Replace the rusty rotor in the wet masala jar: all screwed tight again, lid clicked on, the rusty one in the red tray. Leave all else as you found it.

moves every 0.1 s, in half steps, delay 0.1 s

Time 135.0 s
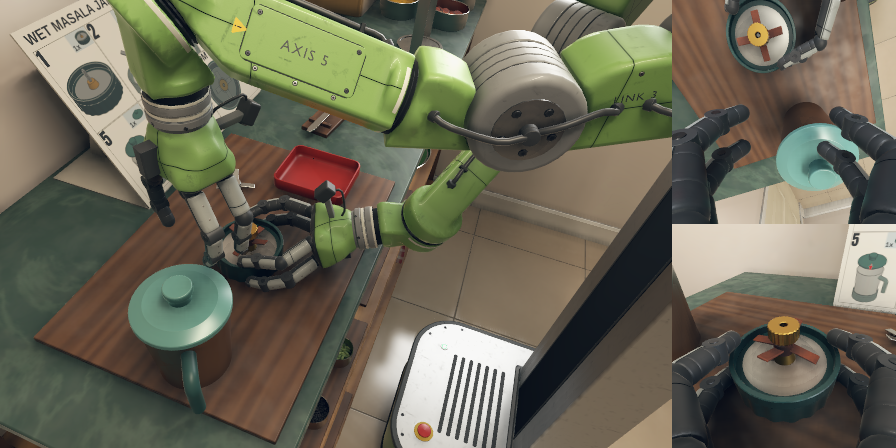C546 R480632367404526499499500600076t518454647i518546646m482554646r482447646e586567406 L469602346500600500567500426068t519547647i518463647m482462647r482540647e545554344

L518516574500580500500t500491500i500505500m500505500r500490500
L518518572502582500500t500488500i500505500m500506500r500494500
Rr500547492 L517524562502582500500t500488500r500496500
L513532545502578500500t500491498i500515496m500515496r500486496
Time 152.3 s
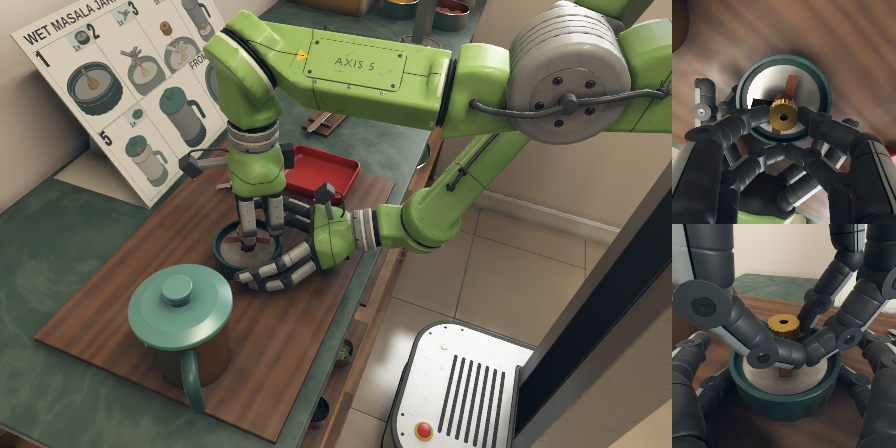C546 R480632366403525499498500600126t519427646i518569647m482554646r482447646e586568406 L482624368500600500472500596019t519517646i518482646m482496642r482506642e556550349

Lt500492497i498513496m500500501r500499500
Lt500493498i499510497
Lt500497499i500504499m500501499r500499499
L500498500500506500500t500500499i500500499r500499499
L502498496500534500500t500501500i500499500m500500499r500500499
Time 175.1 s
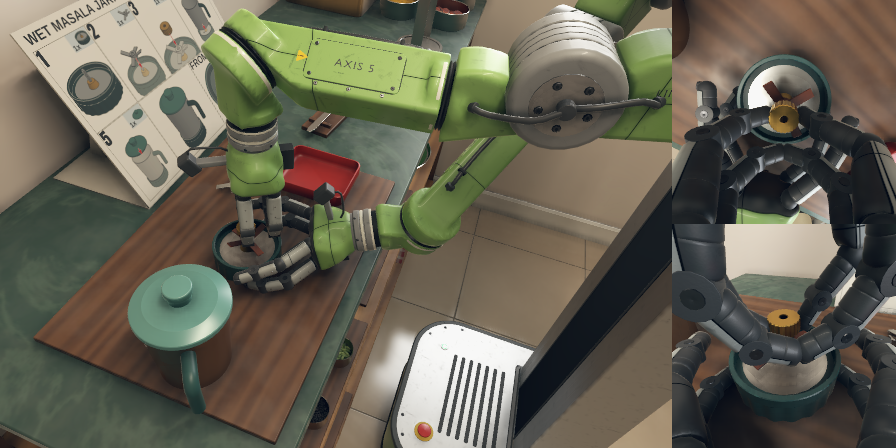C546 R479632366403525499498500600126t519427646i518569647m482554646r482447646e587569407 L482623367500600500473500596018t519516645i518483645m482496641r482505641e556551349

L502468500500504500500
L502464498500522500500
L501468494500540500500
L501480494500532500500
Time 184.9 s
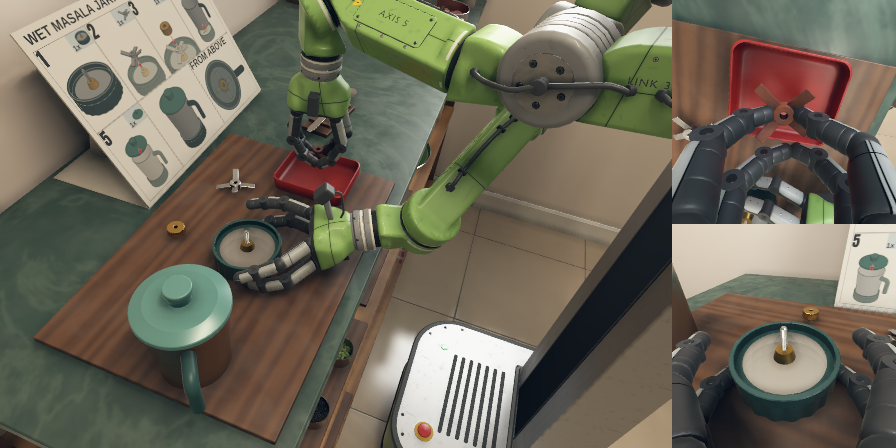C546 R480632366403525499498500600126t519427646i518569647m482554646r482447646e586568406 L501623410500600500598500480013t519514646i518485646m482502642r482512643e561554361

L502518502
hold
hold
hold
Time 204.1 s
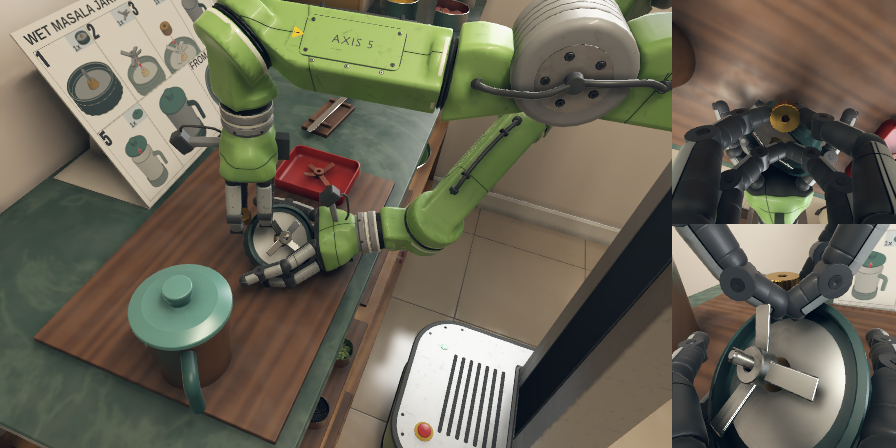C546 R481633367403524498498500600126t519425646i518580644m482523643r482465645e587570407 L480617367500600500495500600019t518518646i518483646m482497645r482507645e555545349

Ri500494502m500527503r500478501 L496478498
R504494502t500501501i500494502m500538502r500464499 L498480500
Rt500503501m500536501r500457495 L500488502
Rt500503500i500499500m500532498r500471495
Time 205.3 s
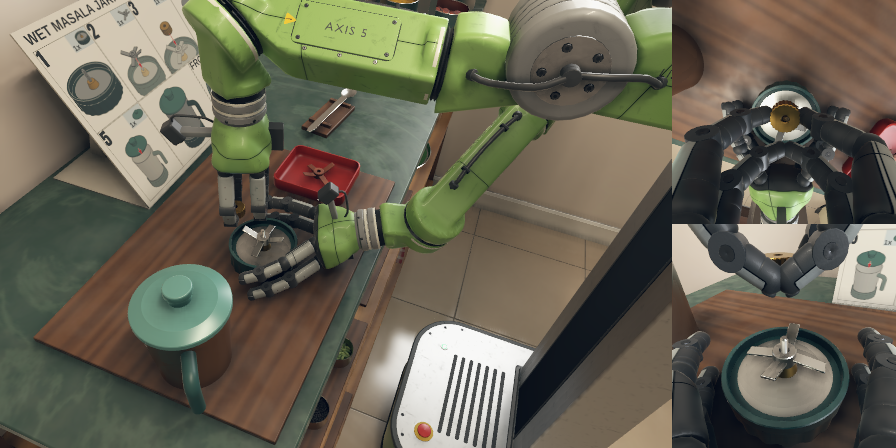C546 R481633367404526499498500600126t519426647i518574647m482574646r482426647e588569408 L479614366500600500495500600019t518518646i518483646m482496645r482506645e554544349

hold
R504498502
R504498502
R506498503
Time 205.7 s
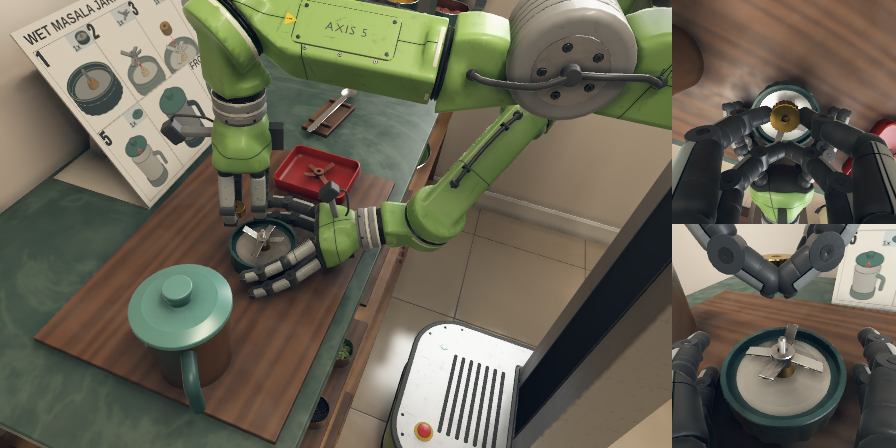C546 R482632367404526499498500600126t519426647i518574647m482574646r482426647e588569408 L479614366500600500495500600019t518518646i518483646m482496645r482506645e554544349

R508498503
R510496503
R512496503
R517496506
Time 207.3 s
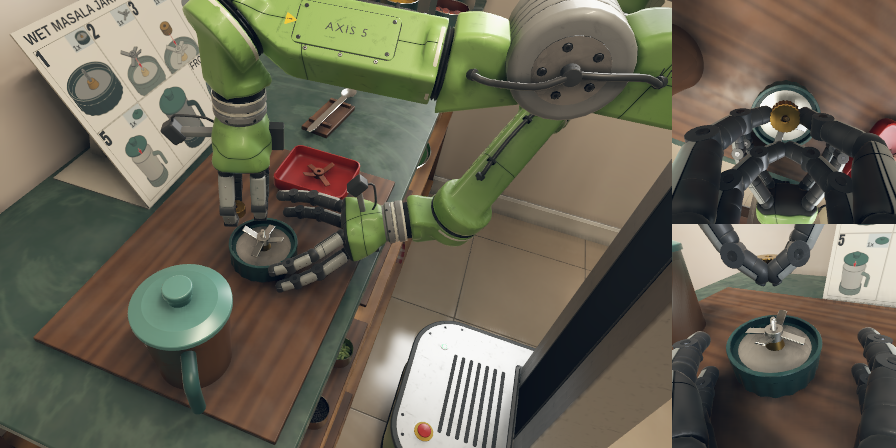C546 R491631370404526499498500600126t519426647i518574647m482574646r482426647e597569413 L479614366500600500495500600019t518518646i518483646m482496645r482506645e554544349

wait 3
L504498502
hold
L504496502
hold
hold
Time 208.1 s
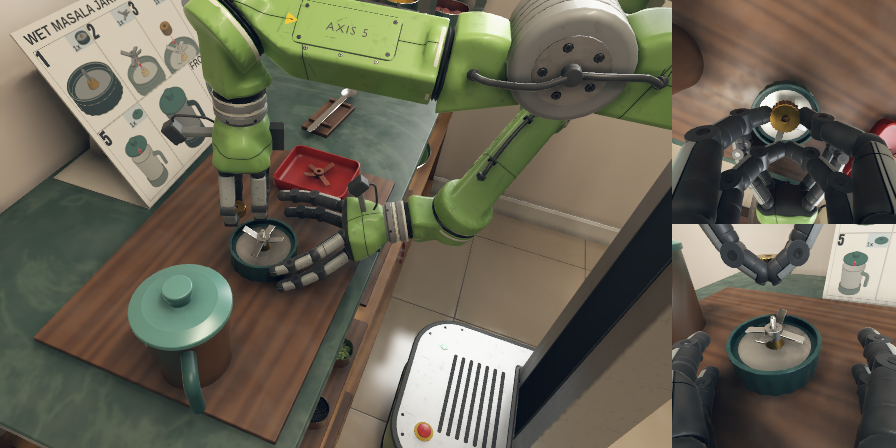C546 R491631370404526499498500600126t519426647i518574647m482574646r482426647e597569414 L479614366500600500495500600019t518518646i518483646m482496645r482506645e554544349

hold
R498498498t500505500i500494500m500494500r500505500e491492493 Le498492500
R489500495t500511500i500488500m500488500r500511500e487496491 Le498490500
R481500492t500511500m500488500r500511500e483502490 L502498502e498492500
R477502491t500510500i500490499m500489500r500510499
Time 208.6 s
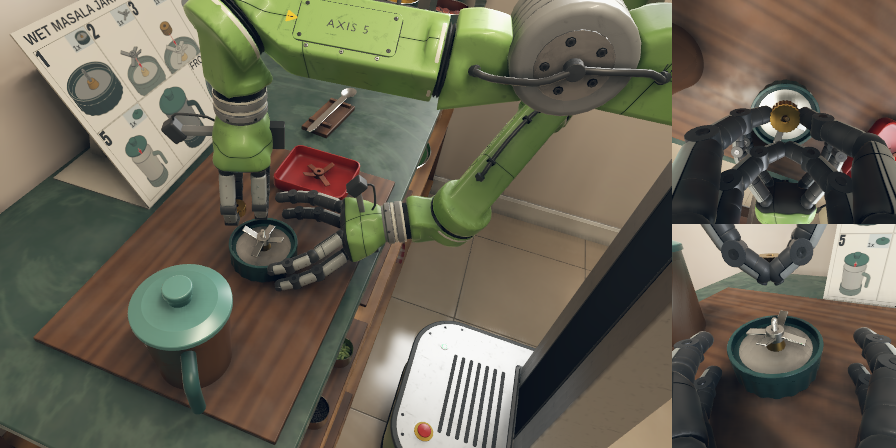C546 R490631369403526499499500600121t519431647i518568647m482568647r482432647e596569412 L479613366500600500495500600019t518518646i518483646m482496645r482506645e554542349

R481498492498500498500t500507500i500490499m500489500r500510499
R491500495t500506500i500489500m500488500r500510500
Rt500505500i500488500m500488500r500512500
R502498500t500506500i500495500m500501500r500499500
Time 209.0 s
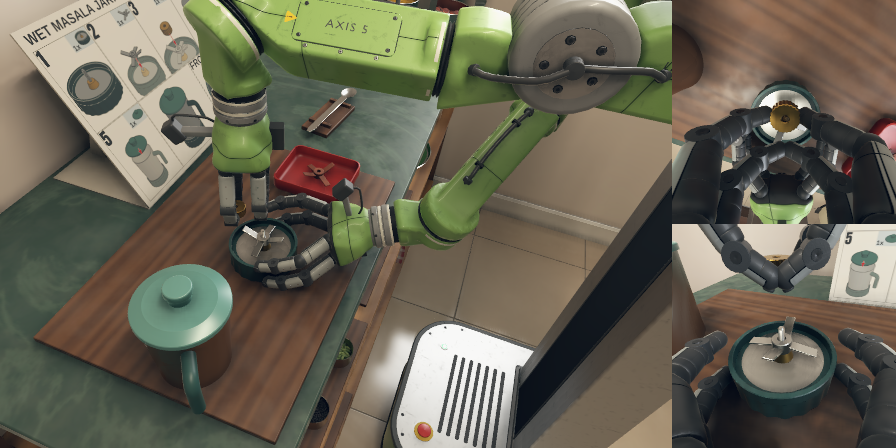C546 R486632367404527499499500600097t518443647i518555647m482555647r482444646e593569410 L479614366500600500495500600019t518518646i518483646m482496645r482506645e554542349

Rt500507500i500495500m500501500
R502498502t500508500i500497500
Rt500501501i500491500m500489501r500511501
Rt500517499i500467495m500464497r500537497
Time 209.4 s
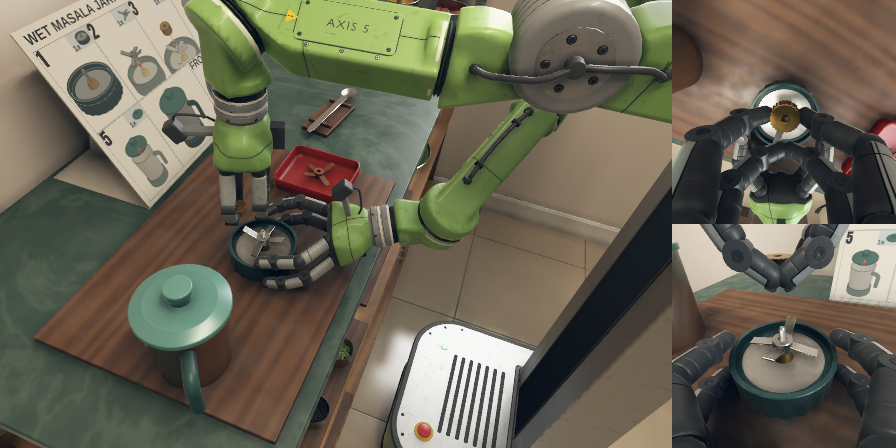C546 R486632367404527498498500600082t518450647i518548647m482555647r482443646e592569410 L479613366500600500495500600019t518518646i518483646m482496645r482506645e554542349

Rt500537492i500443479m500438482r500564482
Rt500549483i500437464m500424465r500577466
Rt500532487i500461476m500427468r500574469
Rt500473505i500541509m500492500r500514500
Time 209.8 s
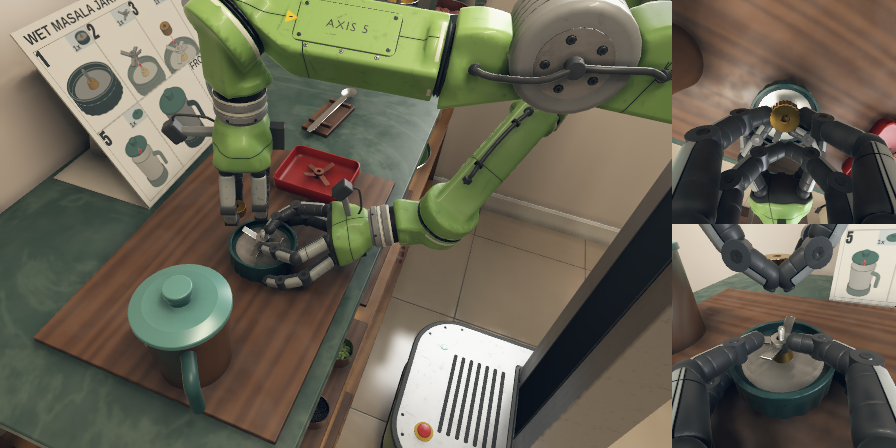C546 R486632367404527498498501600009t519483641i518508638m482550647r482445646e592569410 L479614366500600500495500600019t518518646i518483646m482496645r482506645e554542349

Rt499460507i500552508m500494500r500514500
Rt499454506i500559505m500493500r500515500
Rt500484501i500524500m500489500r500517500
Rt500503500i500498500m500487500r500518500
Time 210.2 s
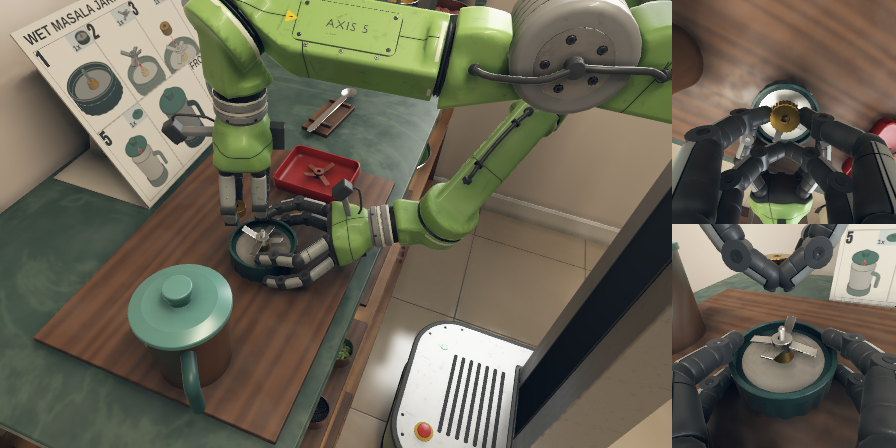C546 R486632367404527498498501600085t518450647i518551647m482554646r482446646e592569410 L479614366500600500495500600019t518518646i518483646m482496645r482506645e554542349

Ri500487501m500485500r500519500
Rt500506500m500483500r500520500
Rm500482500r500522499
Ri500498500m500480499r500523499
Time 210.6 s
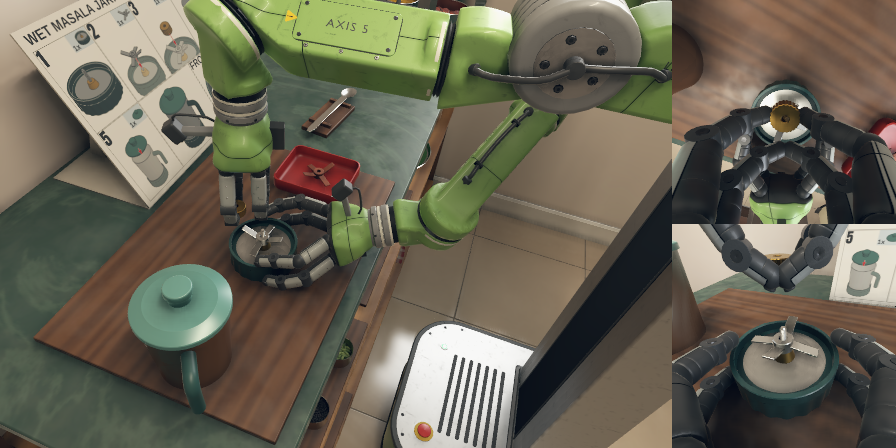C546 R486632367404527498498501600080t518453647i518548647m482554646r482447646e592569410 L479614366500600500495500600019t518518646i518483646m482496645r482506645e554542349

Rm500479499r500524499
Ri500499500m500477499r500525499
Rt500489500i500511500m500476499r500526498
Rt500489502i500510501
Ri500510501
Rt500492501i500508501
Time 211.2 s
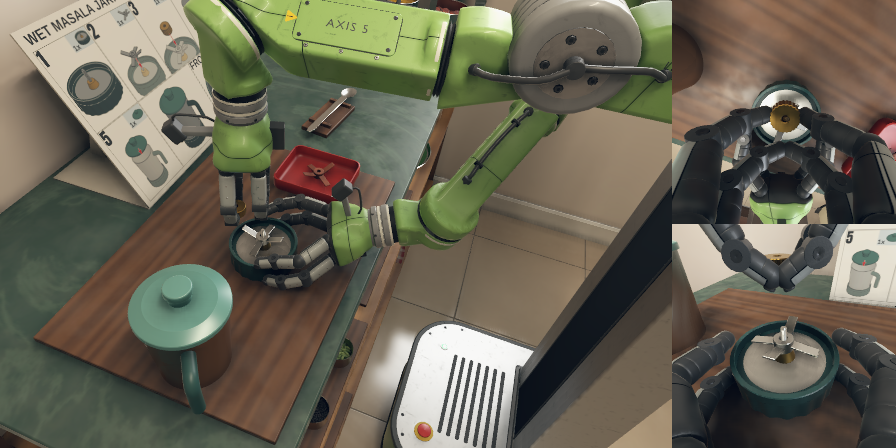C546 R486632367404527498498501600092t518446647i518554647m482554646r482447646e592569410 L479614366500600500495500600019t518518646i518483646m482496645r482506645e554542349

Rt500490500i500508501
Rt500489499i500508500
Rt500489499i500509500
hold
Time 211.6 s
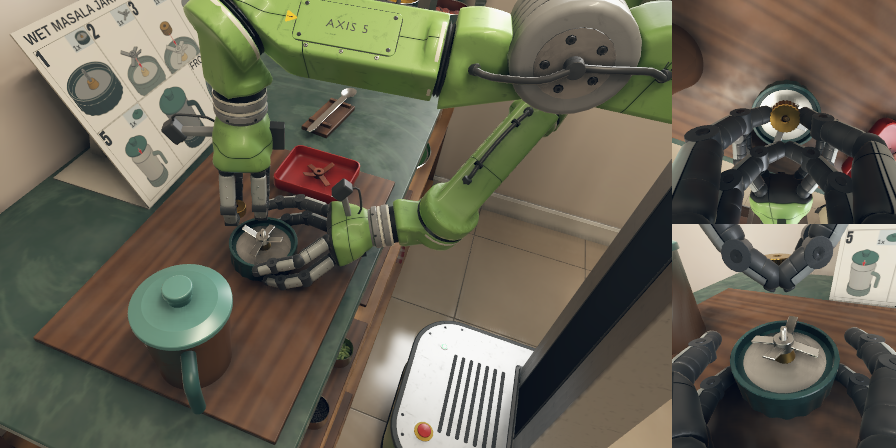C546 R486632367404527498498501600114t518434648i518564648m482554646r482447646e592569410 L479614366500600500495500600019t518518646i518483646m482496645r482506645e554542349

hold
hold
hold
R502500502 L506500501
R502504502 L512502503
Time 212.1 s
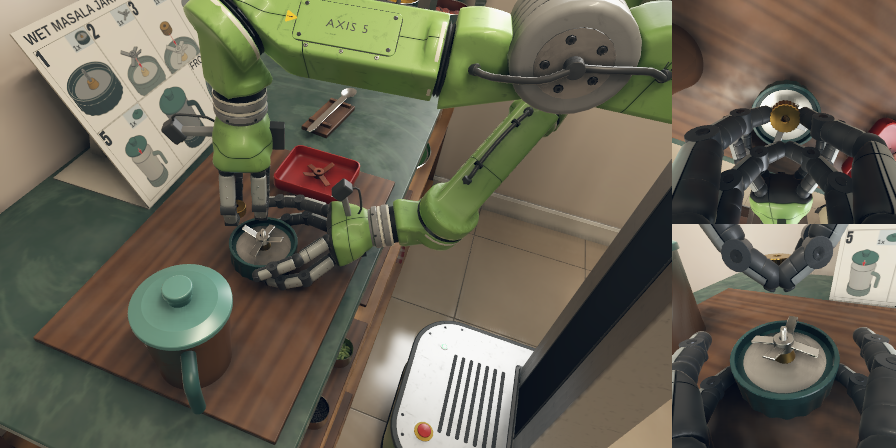C546 R486632367404527498498501600126t518427647i518571648m482554646r482447646e592569410 L479614366500600500495500600019t518518646i518483646m482496645r482506645e554542349

R502506502 L521506504
R502510502 L527508505
R504512502 L531512505
R504514502 L531514505
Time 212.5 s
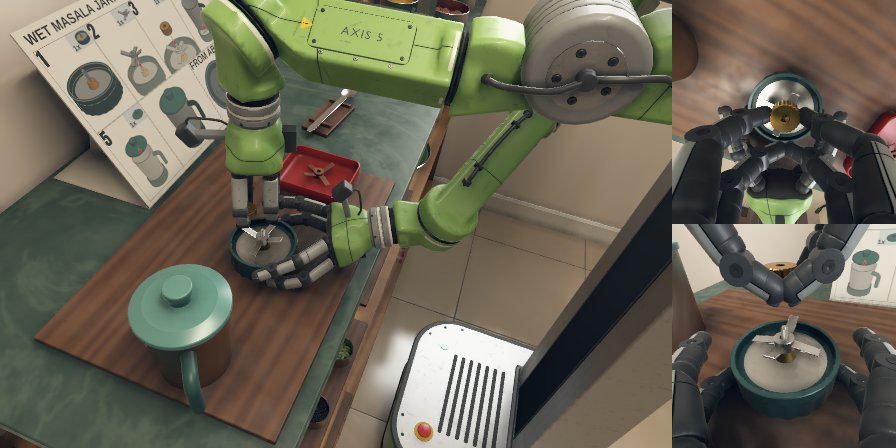C546 R486632367404526498499501600126t518427647i518570648m482555646r482448646e592569410 L483615367500600500495500600019t518518646i518483646m482496645r482506645e557544349

L525516503
R502514504 L516516502
L508514501
L504510500
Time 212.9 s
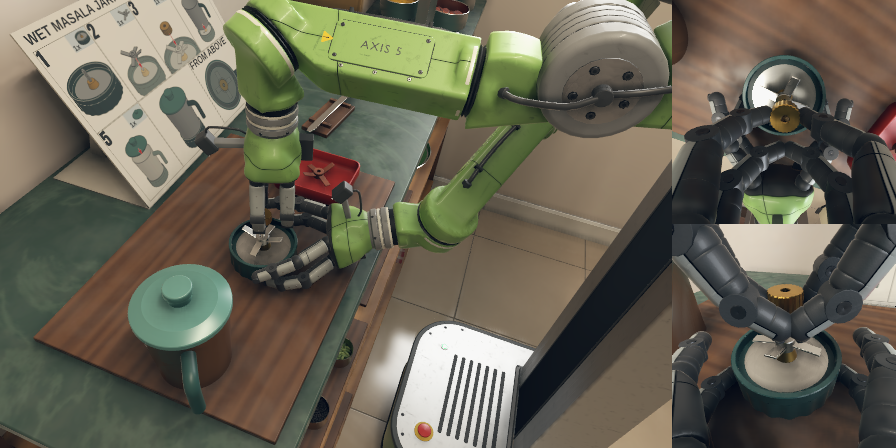C546 R486632367403526498499501600126t518427647i518570648m482556645r482449646e591569409 L488618368500600500495500600019t518518646i518483646m482496645r482506645e562547348

hold
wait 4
L498500500
hold
L498500500
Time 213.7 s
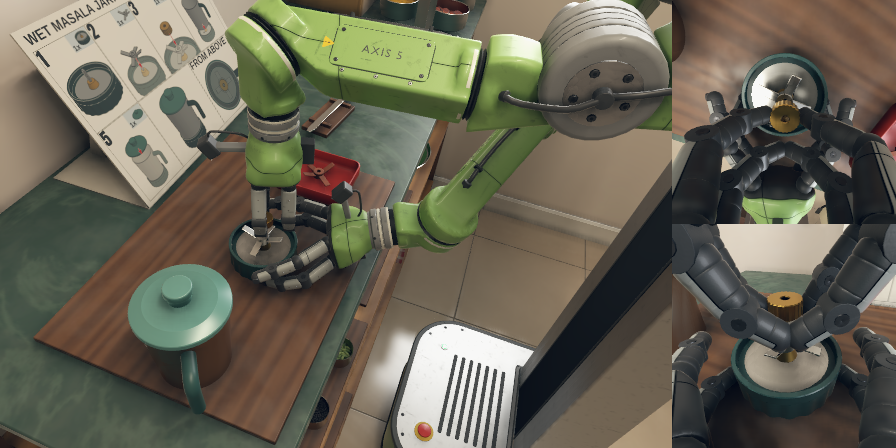C546 R486632367404526498499501600126t518427647i518570648m482556645r482449646e591569409 L488619367500600500495500600019t518518646i518483646m482496645r482506645e562548348

hold
L500500500
hold
L498502500502500500500
L496504500e498510498
L496506500500494500500e498514500
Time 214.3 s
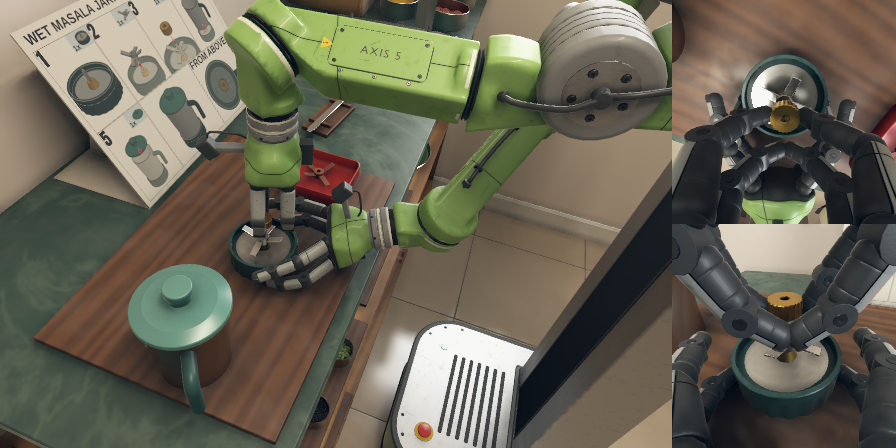C546 R486632367404526498499501600126t518427647i518570648m482556645r482449646e591569409 L488620367500600500495500600019t518518646i518483646m482496645r482506645e562548348

Re500504502 L498506502500486500500e500514500
L498508502500482500500
L500510502500482500500
L500508504500480500500
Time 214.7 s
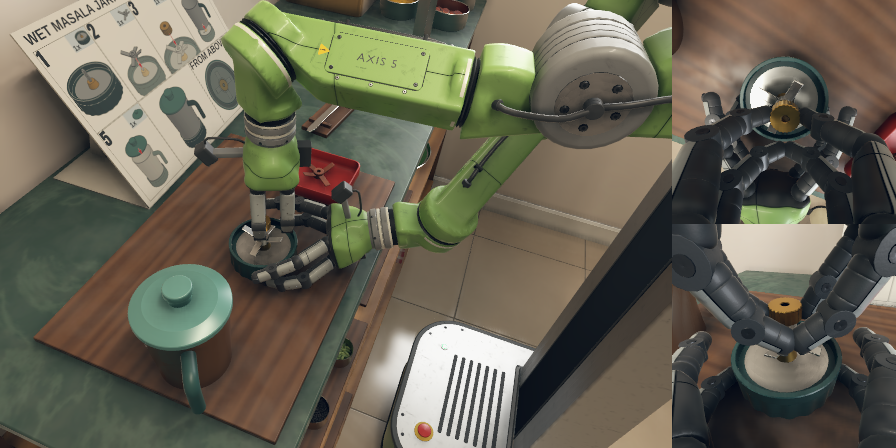C546 R486632367404526498499501600126t518427647i518570648m482556645r482449646e592569409 L487621368500600500488500599019t518518646i518483646m482496645r482506645e561550348

L500510504500480500500
L500512504500484500500
L502512502500486500500
L502512502
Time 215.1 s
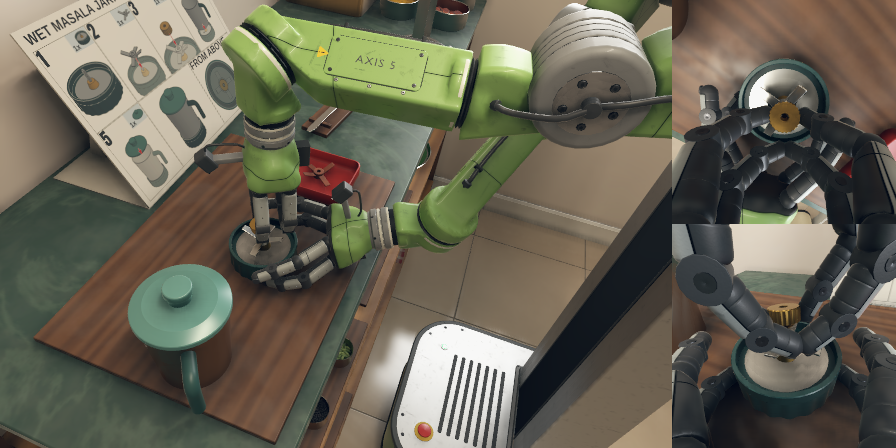C546 R486632367404526498499501600126t518427647i518570648m482556645r482449646e592569409 L487622368499600500475499597019t518518645i518483646m482496645r482506645e561550349

hold
hold
hold
L500500498500514500500e500508500
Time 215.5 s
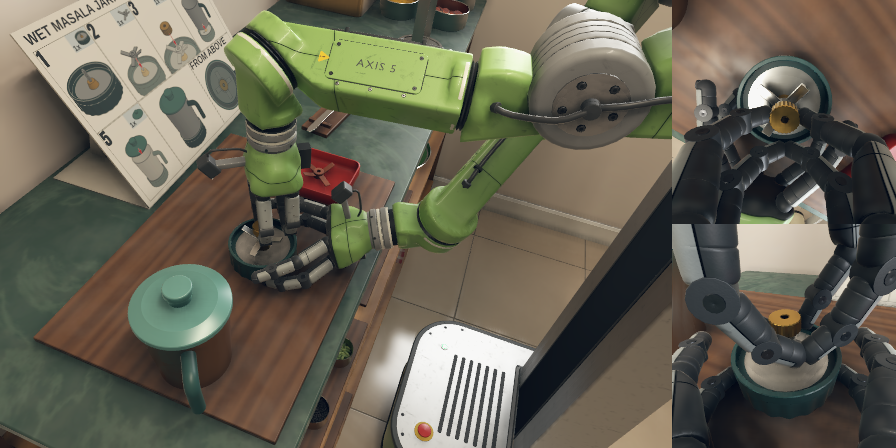C546 R486632367404526498499501600126t518427647i518570648m482556645r482449646e591570409 L487624368500600500471500596019t518518645i518483646m482496645r482506645e561551349

L500500496500530500500
L499500494500550500500
L499500492500568500500
L497500488500590500500
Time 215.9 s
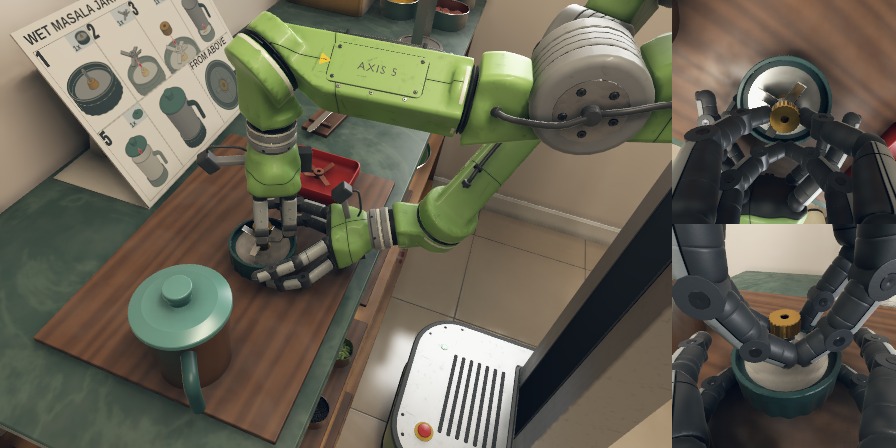C546 R486632367404526498499501600126t518427647i518570648m482556645r482449646e592570409 L487624368500600500490500599019t518518645i518483646m482496645r482506645e561552348

L494500485500610500500
L492500485500620500500
L488500487500622500500
L485500492500620500500
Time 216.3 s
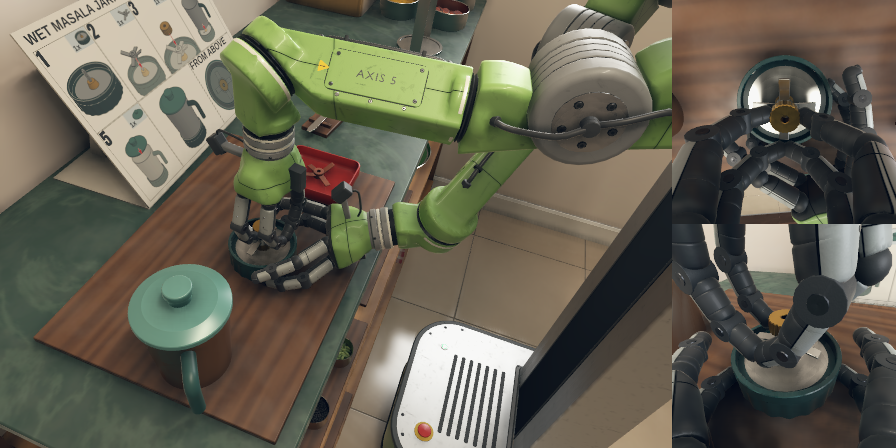C546 R486632367404526498499501600126t518427647i518570648m482556645r482449646e592570409 L487624365500600500558500582019t518518645i518483646m482496645r482506645e561555348

L485500494500620500500
L484500498500620502500
L482502500500620502500
L482500504500622500500
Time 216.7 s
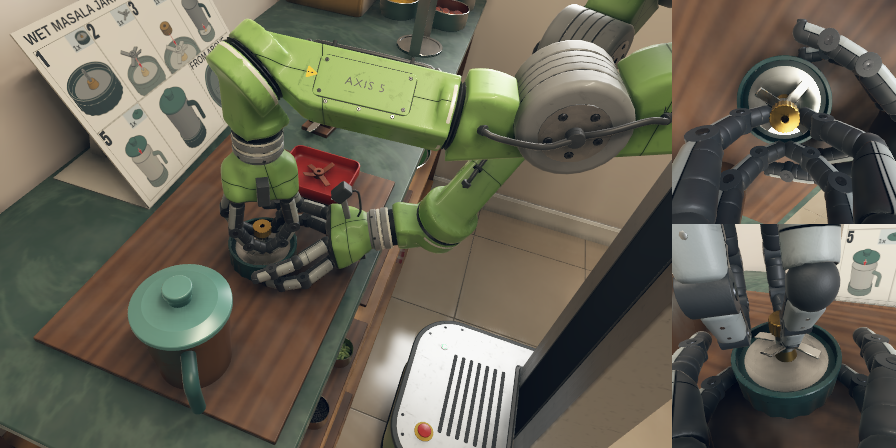C546 R486632367404526498499501600126t518427647i518570648m482556645r482449646e592570409 L483624363500600501599500511019t518518645i518483646m482496645r482506645e559557347

L485500508500622500500
L487502512500620502500
L489500513500620502500
L492500515498620502500
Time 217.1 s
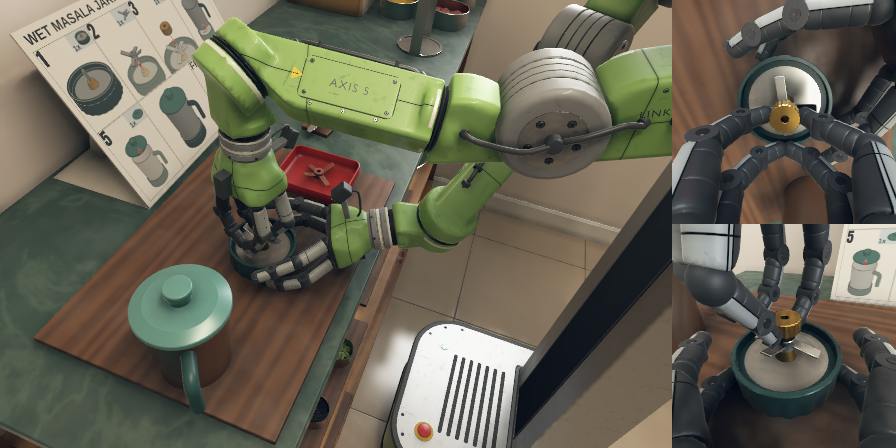C546 R486632367404526498499501600126t518427647i518570648m482556645r482449646e592570409 L480624364500600501573501432019t518518645i518483646m482496645r482506645e555560348

L496502517498620502500
L500500518500620500500
L502500518500620500500
L506502517500620502500
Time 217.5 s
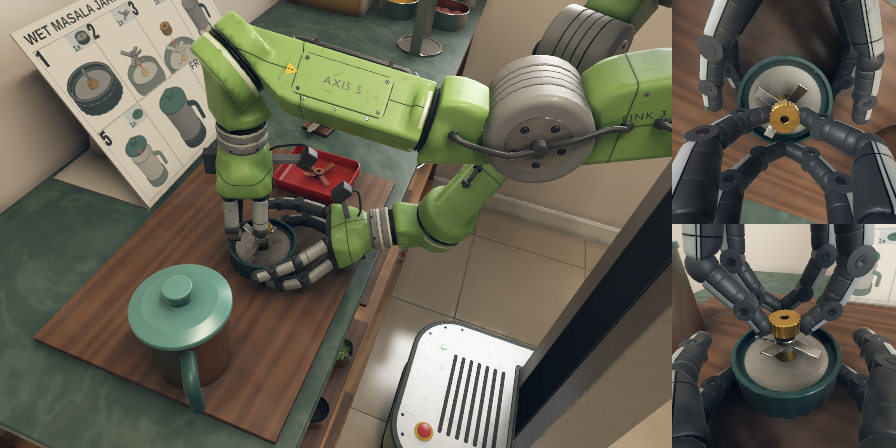C546 R486632367404526498499501600126t518427647i518570648m482556645r482449646e592570409 L479624367500600501497501400019t518518645i518483646m482496645r482506645e554562350

L510500515500620502500
L513500513500620502500
L515502510500620500500
L517502506500620500500
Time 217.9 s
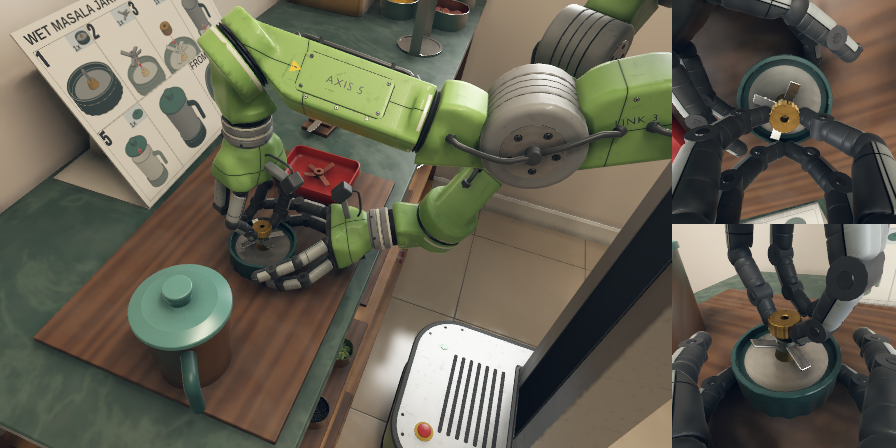C546 R486632367404526498499501600126t518427647i518570648m482556645r482449646e592570409 L480624371500600501423500436019t518518645i518483646m482496645r482506645e555565350

L516502502500620502500
L518500498500622502500
L518500496500618500500
L513502494500606500500
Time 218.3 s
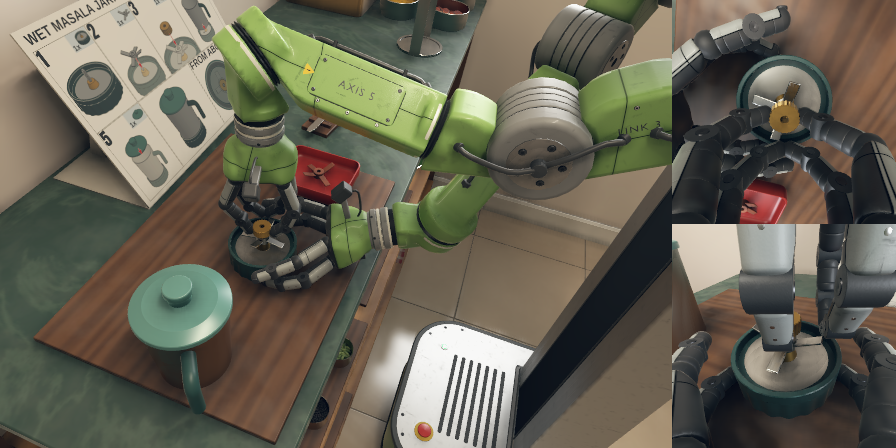C546 R486632367404526498499501600126t518427647i518570648m482556645r482449646e592570409 L484624371500600501401500516019t518518645i518483646m482496645r482506645e558568350

L511502493500588500500
L506502495500552500500
L502502498500520500500
hold
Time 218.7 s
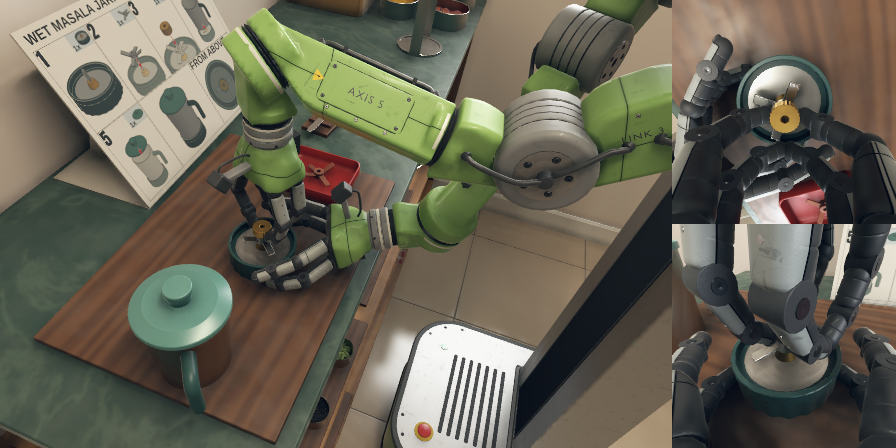C546 R486632367404526498499501600126t518427647i518570648m482556645r482449646e592570409 L486624370500600500428500570019t518518645i518483646m482496645r482506645e559571349

hold
L500498502t500489496i500518493m500517492r500483492
L500496502t500496499i500507498m500506498r500494498
Lt500501500i500499500m500499500r500501500
